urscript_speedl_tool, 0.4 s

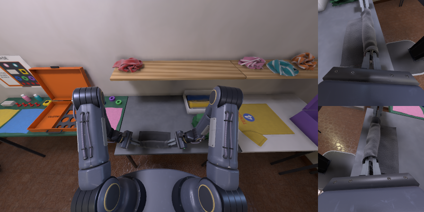R 71 740 306, -77 64 0, -17 -20 97, 9. L -147 740 307, 77 64 -1, -17 20 -97, 8. Base. Head 0 48. Camera 774, 0 74 67, 100 0 0

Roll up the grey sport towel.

speedl(in_tool([0.000, 0.000, 0.000, 0.00, 0.00, 0.00]), a=5) # right
rq_move(242) # right
speedl(in_tool([-0.034, 0.009, -0.058, 0.00, -0.01, 0.00]), a=5) # left
rq_move(202) # left
set_base([0.000, 0.000, 0.000])
set_head([0.00, 0.00])
